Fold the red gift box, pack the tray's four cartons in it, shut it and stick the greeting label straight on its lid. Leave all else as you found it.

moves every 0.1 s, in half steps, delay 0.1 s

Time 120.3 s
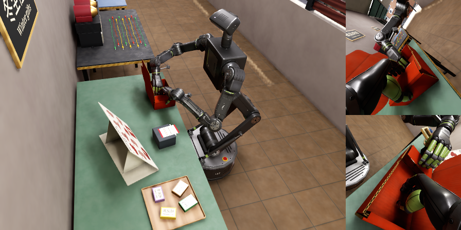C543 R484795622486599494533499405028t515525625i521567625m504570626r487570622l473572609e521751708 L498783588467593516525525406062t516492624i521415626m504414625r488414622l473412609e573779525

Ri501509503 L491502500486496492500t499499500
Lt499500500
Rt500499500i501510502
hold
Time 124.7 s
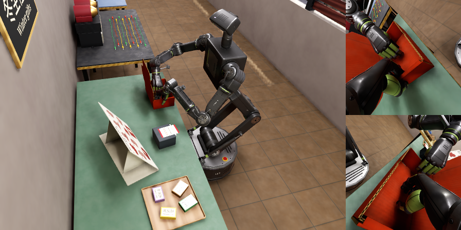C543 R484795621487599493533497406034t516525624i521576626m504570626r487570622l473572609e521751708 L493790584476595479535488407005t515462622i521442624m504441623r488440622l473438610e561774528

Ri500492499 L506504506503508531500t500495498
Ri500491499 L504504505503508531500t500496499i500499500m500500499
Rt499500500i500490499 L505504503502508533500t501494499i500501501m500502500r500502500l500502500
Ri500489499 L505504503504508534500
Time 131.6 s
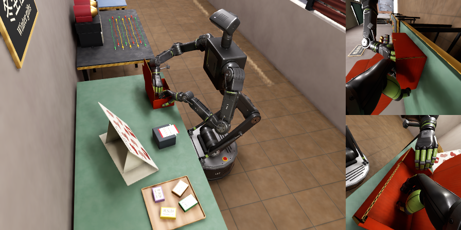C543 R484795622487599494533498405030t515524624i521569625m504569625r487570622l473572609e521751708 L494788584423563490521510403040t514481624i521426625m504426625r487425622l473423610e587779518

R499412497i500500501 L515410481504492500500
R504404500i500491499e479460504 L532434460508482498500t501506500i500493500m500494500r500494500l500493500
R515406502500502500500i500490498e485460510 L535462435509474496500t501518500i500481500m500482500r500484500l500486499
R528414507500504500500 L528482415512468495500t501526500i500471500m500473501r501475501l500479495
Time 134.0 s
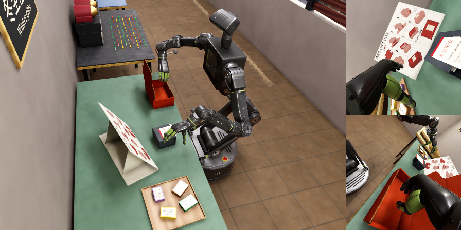C543 R496766626487599496529500404030t515524624i521569625m504569625r487570622l473572609e520739716 L514764469485590460596522514096t515511623i521397625m503395626r487394622l471396603e608762498

L511492398512464495500
L511492398512464495500
L513490399512466495500
L513490399510466494500
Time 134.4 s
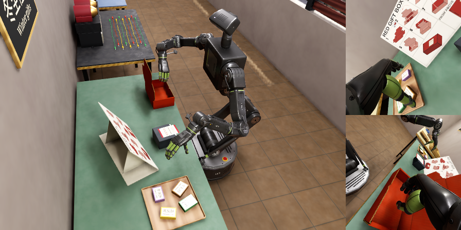C543 R496766626487599496529500404030t515524624i521569625m504569625r487570622l473572609e520739716 L517763447498594467590517541096t515511623i521397625m503395626r487394622l471396603e601756492

L512492401510466494500
L510496405511466497500
L508510417511466497500
L507528435510466494500
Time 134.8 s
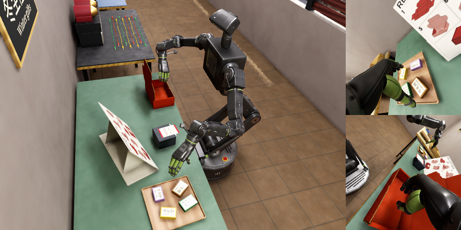C543 R496766626487599496529500404030t515524624i521569625m504569625r487570622l473572609e520739716 L520763426508597477577509563096t515511623i521397625m503395626r487394622l471396603e591748488

L503558463510466494500
L499574486509468496500
L498554499505480496500
L499518502
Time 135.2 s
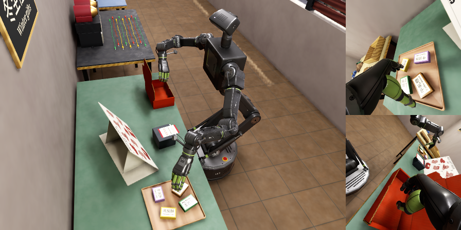C543 R496766626487599496529500404030t515524624i521569625m504569625r487570622l473572609e520739716 L521776419516598488559500580096t515511623i521397625m503395626r487394622l471396603e584749490

hold
L503498504499500502500
L501496503
hold
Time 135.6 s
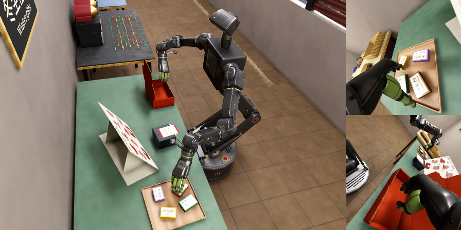C543 R496766626487599496529500404030t515524624i521569625m504569625r487570622l473572609e520739716 L521777419517598488558500581096t515511623i521397625m503395626r487394622l471396603e584749490

hold
L503496504
L503494506
R503498504
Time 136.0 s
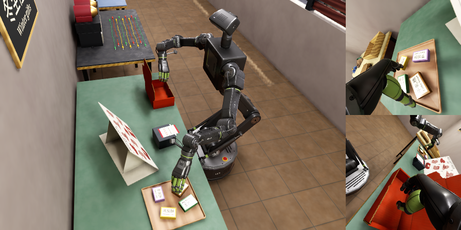C543 R496766626487599496529500404030t515524624i521569625m504569625r487570622l473572609e520739716 L521777419517598488558500581096t515511623i521397625m503395626r487394622l471396603e584749490

hold
hold
L497530510500502500500
L493564517500504500500
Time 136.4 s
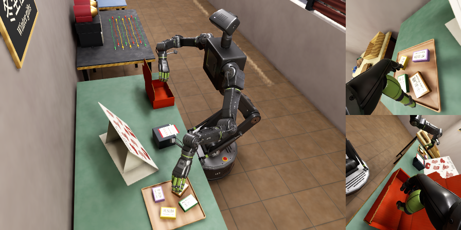C543 R496766626487599496529500404030t515524624i521569625m504569625r487570622l473572609e520739716 L521777419516598488559500581096t515511623i521397625m503395626r487394622l471396603e584750491

L494572515
L498556508
R501498503 L501548503
L501542503
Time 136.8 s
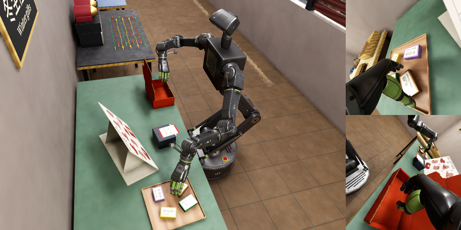C543 R496766626487599496529500404030t515524624i521569625m504569625r487570622l473572609e520739716 L519791421516598488560500580096t515511623i521397625m503395626r487394622l471396603e585755494

L501526503
L501506503
Li500498499
Lt500492501i500504500m501504500r500505500l501504502
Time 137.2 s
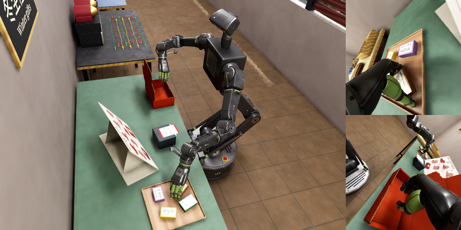C543 R496766626487599496529500404030t515524624i521569625m504569625r487570622l473572609e520739716 L519796421517598487560500580096t515511623i521397625m503395626r487394622l471396603e585756494

hold
Lt500493501i500502500m500504500r500504500
Lt500495500m500504500r500505500
Lt500501500i501494498m500504500
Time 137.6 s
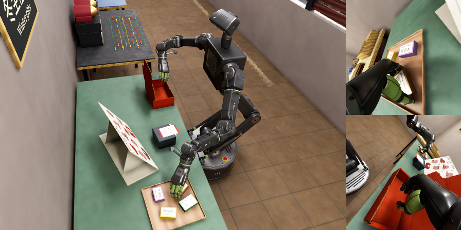C543 R496766626487599496529500404030t515524624i521569625m504569625r487570622l473572609e520739716 L519796421516598487560500580087t515503625i520403627m504400626r487400622l472400605e585756494

Lt500501500m500505500r500505500
Lm500505500r500505500l500497498
Lm500505500r500505500
Lm500505500r500505500l499496498
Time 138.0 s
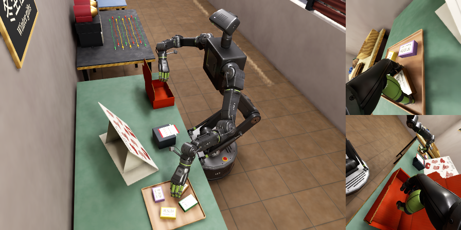C543 R496766626487599496529500404030t515524624i521569625m504569625r487570622l473572609e520739716 L519796422516598487560500580085t515504624i521401626m504406625r487407622l472399604e585756494

Lm500505500r500505500
Lm500505500r500505500l500499500
Lm500505500r500505500
Lt500497501i500496499m500499500r500497500
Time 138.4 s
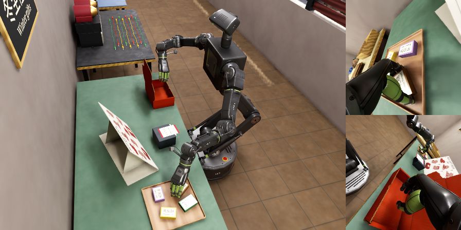C543 R496766626487599496529500404030t515524624i521569625m504569625r487570622l473572609e520739716 L519796422516598487560500580083t516505624i521401626m504412626r487412622l472396602e585756494

Lt500492502i500499500m500499500r500495500
Lt500487502i500501501m500501500l500501500
L502498501i500504501m500504499r500501500
Lm500506499r500501500l500501501
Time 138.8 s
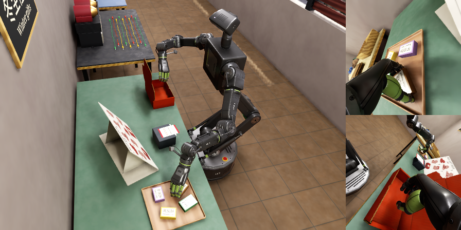C543 R496766626487599496529500404030t515524624i521569625m504569625r487570622l473572609e520739716 L519796422516598488560500580081t515501625i521401626m504409626r487408622l472398604e585756494

Ll500502501
Lm500507500r500501500
Ll500499500
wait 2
Lt499492500r500501500l500501501
hold
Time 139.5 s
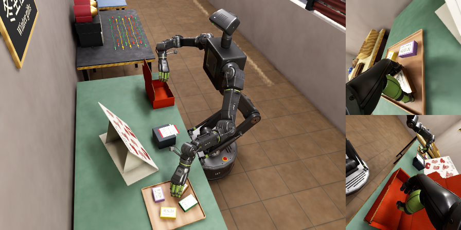C543 R496766626487599496529500404030t515524624i521569625m504569625r487570622l473572609e520739716 L519796422516598488560500580079t515500625i521402627m504410626r487409622l473400605e585756494

hold
Li500503501r500502500l500499499
hold
R501498507 L502492501t500491501l500497498
R493498533 L502454501m501507499l500507504
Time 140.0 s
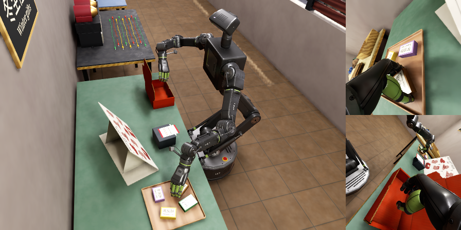C543 R496766626487599496529500404030t515524624i521569625m504569625r487570622l473572609e520739716 L519796422516598488560500580078t515500625i521402627m504410626r487409622l472400604e585756494

R488498562 L502410501
R485498579 L502386501500504500500i500501500l500497498
R484498581 L503386504500508500500l500501501
R484498578 L501394510500516500500
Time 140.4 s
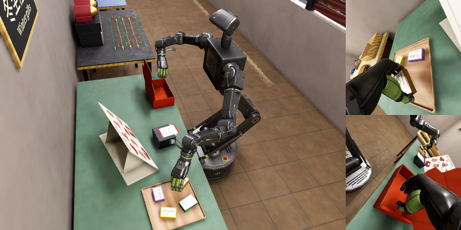C543 R492766641486599496529500404030t515524624i521569625m504569625r487570622l473572609e528734726 L519775422516598487562500578078t515501625i521404627m504411625r487410622l473404607e585750490

R482498573 L499406522500526500500t499490501i500499500m500505500l500501500
R491498545 L497438554500534500500l500502501
L497466583500536500500
L495490603500536500500
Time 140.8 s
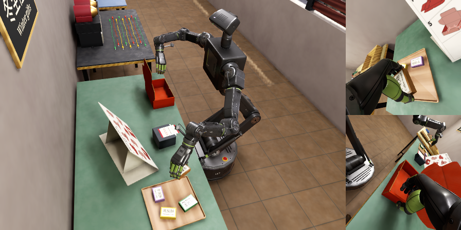C543 R490766650486599496529500404030t515524624i521569625m504569625r487570622l473572609e534730730 L518762432513598484578500562078t515500625i521403627m504410626r487410622l472407608e589748488

L492498608500534500500t499492500i500501500m500507499r500502500l500499500
L493504611502534501500l500501500
L493504611502534501500
L493502611502534501500t499491500i500501500l500501500
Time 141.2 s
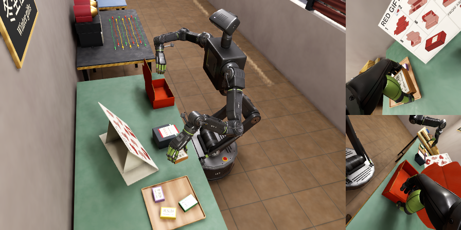C543 R490766650487599496529500404030t515524624i521569625m504569625r487570622l473572609e533730730 L516762452509598481590500543077t515500625i521404627m504411625r487410622l473410609e594753491

L493502611503534499500
L493504611503534499500
L492504608502534501500t499490501i500501500m501508500l499497499
L492504608502534501500
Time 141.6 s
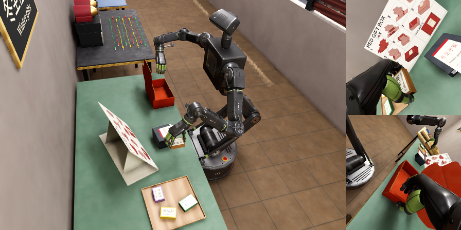C543 R490766650486599496529500404030t515524624i521569625m504569625r487570622l473572609e533730730 L514763478503598479599500516077t516500624i521405627m504410625r487410622l473413610e597759494

L494502609500534500500
L493502611500534500500
L492502608502534501500e477518517
L492500608503534499500e471518518
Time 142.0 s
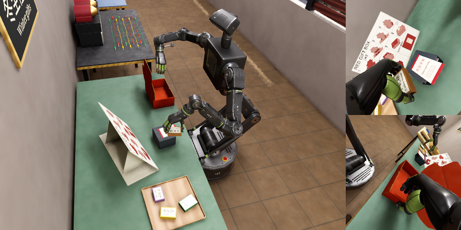C543 R490766650486599496529500404030t515524624i521569625m504569625r487570622l473572609e533730730 L512764501498598479600500491076t516500625i521406627m504410626r487410622l473413610e594762497

L493500606502534501500
L493500606500534500500
L493502606500534500500
L492502608502534501500
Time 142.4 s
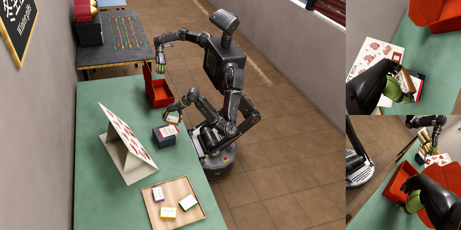C543 R490766650486599496529500404030t515524624i521569625m504569625r487570622l473572609e533730730 L510765524493598480594499466076t516500625i521406627m504410626r487410622l473412610e587765501

L493502606502534501500
L491502605500534500500e445516536
L488502603500534500500e442516541
L482504605502534501500e440512544
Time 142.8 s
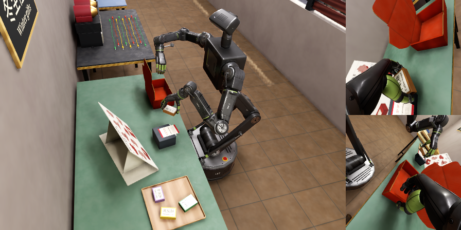C543 R490766650486599496529500404030t515524624i521569625m504569625r487570622l473572609e533730730 L507766547489598482582499443076t516500625i521406627m504410626r487410622l473412610e575768508

L479506603502534501500
L476506604502534501500
L473506602500534500500
L472506599500534500500
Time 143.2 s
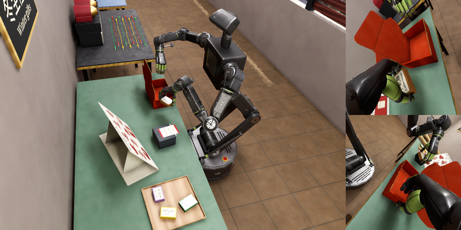C543 R490766651487599496529500404030t515524624i521569625m504569625r487570622l473572609e533730730 L501768569485598486566499425076t516500625i521406627m504410626r487410622l473412610e562769518

L472506599502534501500
L472506599502532501500
L472508599501534503500
L471508601501534503500e446474543
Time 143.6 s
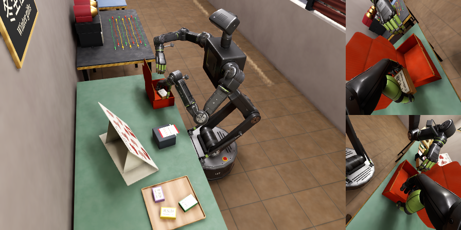C543 R490766651486599496529500404030t515524624i521569625m504569625r487570622l473572609e533730730 L494770588483598490548499412076t516500625i521406627m504410626r487410622l473412609e553767527

L474506591502530501500e446458522
L485502556502520501500e463466509
Le488486500
L504498497
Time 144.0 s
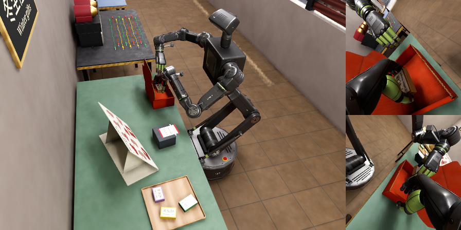C543 R489766651487599496529500404030t515524624i521569625m504569625r487570622l473572609e533730730 L489771605481598493530499405076t516500625i521406627m504410626r487410622l473412609e543761533

hold
hold
hold
L501498498
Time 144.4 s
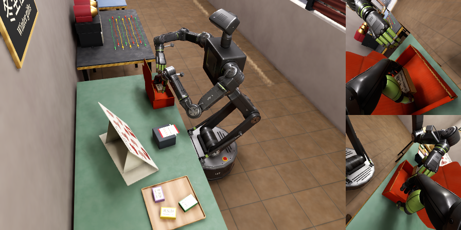C543 R490766651486599496529500404030t515524624i521569625m504569625r487570622l473572609e533730730 L490771604480598494531500405076t516500625i521406627m504410626r487410622l473411609e543761533

R504498497 L502498497
L503498495
hold
R501498498
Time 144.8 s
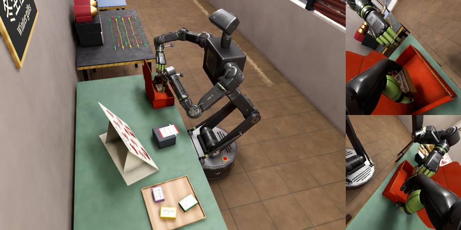C543 R490766650487599496529500404030t515524624i521569625m504569625r487570622l473572609e533730730 L490772604480598494531500405076t516500625i521406627m504410626r487410622l473411609e543761533

Lt498490501r501502500
L493514496
L479544488
L477564485
L485568489
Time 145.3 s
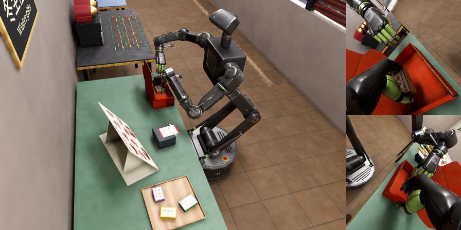C543 R490766650487599496529500404030t515524624i521569625m504569625r487570622l473572609e533730730 L487778602481598494531500405076t515500625i521406627m504410626r488410622l473411609e546763532

L497566496
L503560499
L503550499
L501540498
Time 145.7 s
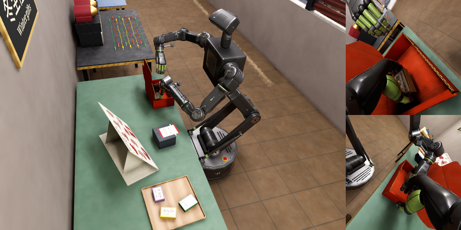C543 R490766650486599496529500404030t515524624i521569625m504569625r487570622l473572609e533730730 L485790602481598494531500405076t515500625i521406627m504410626r488410622l473411609e549767532

L501524498t499495500m500504499r500501500l500499500
L501508498t500501500m500501500r500500501l500499500
L503500499t500502500i500498500m500498500r500498500l500498499
Lt500503500m500497500r500497500l500497499
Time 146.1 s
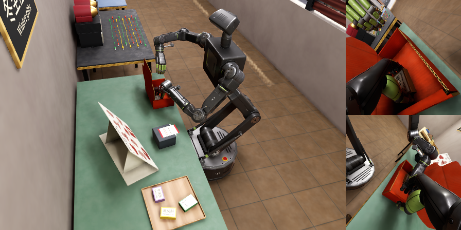C543 R490766650487599496529500404030t515524624i521569625m504569625r487570622l473572609e533730730 L485797602480598494530500405079t515502625i521406627m504410626r488409622l473411609e552769532

Li500501500l500497499
Li500503500m500497500r500497500l499496499
Lt500501500i500499499m500493500r500493500l499492497
Lt500501500i500496499
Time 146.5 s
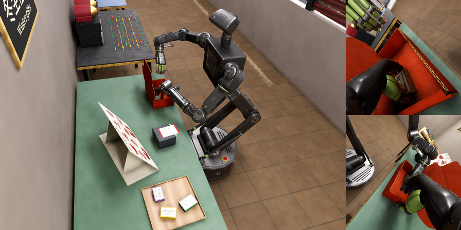C543 R490766650487599496529500404030t515524624i521569625m504569625r487570622l473572609e533730730 L485797602480598494530500405082t515504625i521407627m504406626r488406622l472408608e552769532

Lt500501500i500496499
Li500497499
Ll500498499
hold
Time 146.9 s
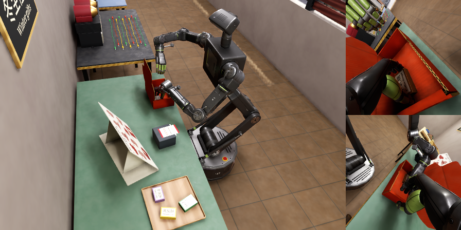C543 R490766650487599496529500404030t515524624i521569625m504569625r487570622l473572609e533730730 L485797602480598494531500405089t515505624i521401625m504401626r488400622l472402606e552769532

hold
L501452498
L503406499
L505386498
R504494493t500493500i500507500m500507500r500507500l500506500 L513396493
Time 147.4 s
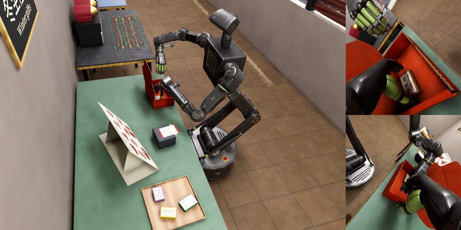C543 R490766650487599496529500404030t515524624i521569625m504569625r487570622l473572609e533730730 L485787602480598494531500405089t515505624i521401625m504401626r488400622l472402606e548766532

R513474464500504500500t500482500i500519500m500517500r500513500l500517500 L533416475
R525454431501506503500t500478500i500522500m500518500r500520500l500518499 L552440453
R530444414501508503500m500516500r500515500 L552460424
R531442412501508503500r500510499l500506498 L543470407
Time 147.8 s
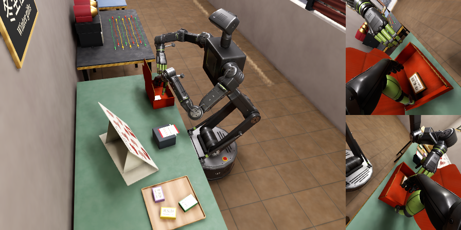C543 R492761644486599496527500404062t515508624i521587626m504584625r487584622l472589609e529731727 L491769597480598494531500405089t515505625i521401625m504401626r488400622l472402606e546760527

R530442414499508502500e439498445 L536476399e546494434
R528442415499508502500r500502500 L533476397
R525444415499508502500 L530474398
R518446411499508502500 L530472398
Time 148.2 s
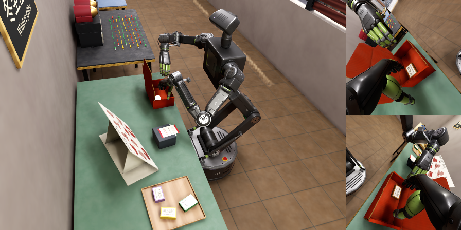C543 R499748623484599497521501402078t515500624i521593625m504593626r487594622l472594607e512731710 L500763574480598494531500405089t515505625i521401625m504401626r488400622l472402606e558757509

R505450409499510502500 L526472397
R493454407501510503500 L515472396
R479458408501508503500 L487472405
R469462412499506502500 L459470415
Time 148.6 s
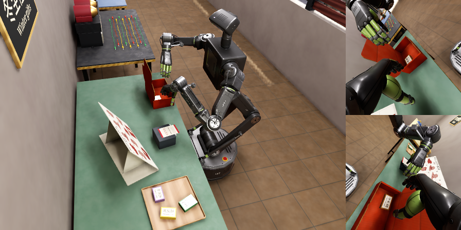C543 R499738603483599499514501401078t515500624i521593625m504593626r487594622l472594607e500726689 L504757552480598494530500405089t515505625i521401625m504401626r488400622l472402606e568752498

R464466413498508503500 L433470428
R464466413498508503500 L416472441
R464464413499508502500 L412472448
R466466414499508502500 L412472448497498501500
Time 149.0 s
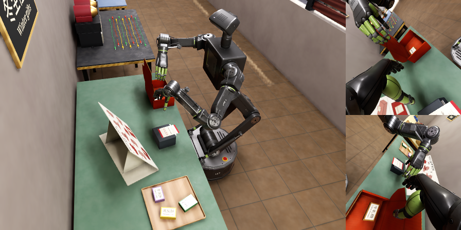C543 R491730584482598500509501400078t515500624i521593625m504593626r487594622l472594607e495719670 L489751536481598494530501405089t515505625i521401625m504401626r488400622l472402606e558744499

R467466412498508503500 L412472448
R467464412498506503500 L411472450
R465466416498506503500 L411472450
R464468418498508503500 L416474453
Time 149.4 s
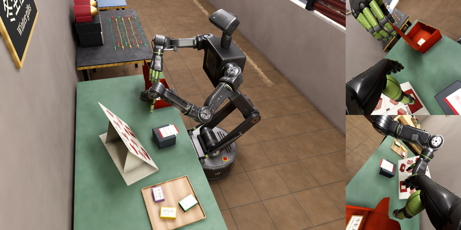C543 R484724567481598501504501400078t515500624i521593625m504593626r487594622l472594607e495713655 L472746526481598494531501405089t515505625i521401625m504401626r488400622l472402606e549736503

R465466416498508503500 L448482471
R467466420498506503500e531438421 L483492490
R481476448496504503500e522452453
L503496504
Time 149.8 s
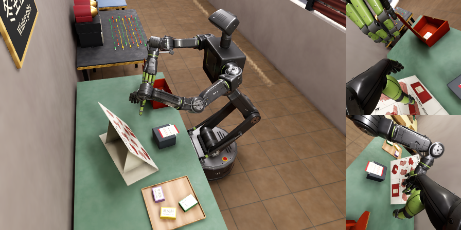C543 R476717546480598502498501400078t515500624i521593625m504593626r487594622l472594607e501699635 L461743518481598494531501405089t515505625i521401625m504401626r488400622l472402606e540726508

R497496505
hold
hold
hold
